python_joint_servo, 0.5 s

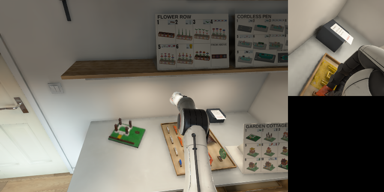R joints 12 59 58 -66 72 79, 781 -292 68, 0 -6 -100, 3 -100 6, 0, tips 21 58 176, 34 75 178, 9 76 177, -14 57 86, -30 57 78. Torso joints 536. Base. Camera 32 148 824, 84 -7 -54, -9 -100 0
arm.servo_j([0.204, 1.035, 1.010, -1.156, 1.253, 1.384])
arm.gripper.move(0.000)
arm.move_thumb(0.021, 0.058, 0.176)
arm.move_index(0.034, 0.075, 0.178)
arm.move_middle(0.009, 0.076, 0.177)
arm.move_ring(-0.014, 0.057, 0.086)
arm.move_little(-0.030, 0.057, 0.078)
torso.move(0.536)
base.move(0.000, 0.000, 0.000)

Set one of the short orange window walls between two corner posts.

arm.servo_j([0.176, 0.930, 1.109, -1.145, 1.207, 1.348])
arm.move_thumb(0.025, 0.086, 0.164)
arm.move_index(0.030, 0.061, 0.172)
arm.move_middle(0.007, 0.063, 0.171)
arm.move_ring(-0.014, 0.060, 0.080)
arm.move_little(-0.031, 0.059, 0.073)
